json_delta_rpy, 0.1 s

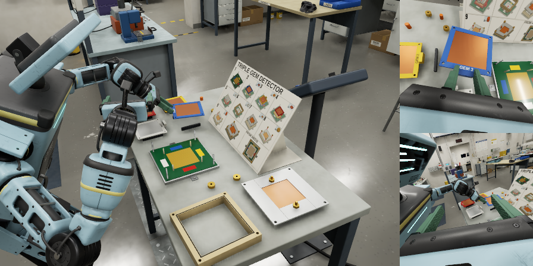R 429 -141 335, 2 100 -10, 100 -3 -1, 110. L 540 199 108, 71 2 -71, 3 -100 0, 33. Base. Camera 554 -1004 749, 7 84 -54, 99 -12 -5

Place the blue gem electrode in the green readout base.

{"left": {"position": {"x": 0.6, "y": -8.3, "z": 0.3}, "rotation": {"roll": 0.0, "pitch": 0.1, "yaw": -4.0}, "grip": 0.00}}
